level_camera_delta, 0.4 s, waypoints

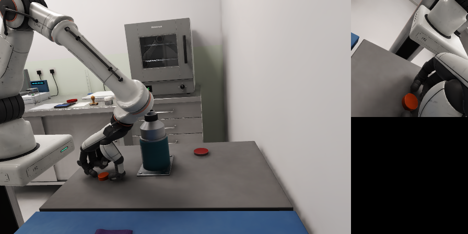R -259 373 648, -2 100 1, -94 -2 35, 27, tips 23 33 154, 24 100 156, 9 62 105, -14 57 94, -30 56 85. Base. Camera 370, -2 28 96, 100 8 0

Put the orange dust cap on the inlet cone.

R500501500500500499481t501513500i501487500m500500500r500500500l500499500 B500500500
